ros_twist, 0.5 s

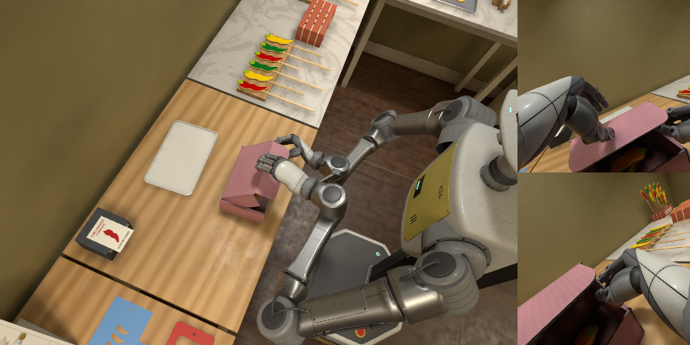R 567 -112 113, 83 42 -37, 50 -85 15, 2, tips 17 42 135, 27 63 137, 6 57 134, -11 56 131. L 539 7 208, 54 -30 -79, -82 2 -57, 43, tips 14 -22 134, 25 -81 135, 6 -81 135, -12 -82 132. Base. Camera 469 557 1145, 9 -48 -87, -92 -37 11

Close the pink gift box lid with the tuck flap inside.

right_twist: {linear: {x: 0.000, y: -0.001, z: 0.000}, angular: {x: 0.00, y: 0.00, z: 0.00}}
right_gripper: {position: 0.012}
right_thumb: {thumb_x: -0.006, thumb_y: -0.025, thumb_z: 0.002}
right_index: {index_x: 0.003, index_y: 0.030, index_z: 0.004}
right_middle: {middle_x: 0.000, middle_y: 0.014, middle_z: 0.001}
right_ring: {ring_x: 0.000, ring_y: 0.014, ring_z: 0.000}
left_twist: {linear: {x: -0.001, y: 0.000, z: -0.001}, angular: {x: 0.00, y: 0.00, z: 0.00}}
left_gripper: {position: 0.048}
left_thumb: {thumb_x: -0.001, thumb_y: 0.006, thumb_z: -0.001}
left_index: {index_x: 0.000, index_y: 0.000, index_z: 0.000}
left_middle: {middle_x: 0.000, middle_y: 0.000, middle_z: 0.000}
left_ring: {ring_x: 0.000, ring_y: 0.000, ring_z: 0.000}
cmd_vel: {linear: {x: 0.000, y: 0.000}, angular: {z: 0.000}}
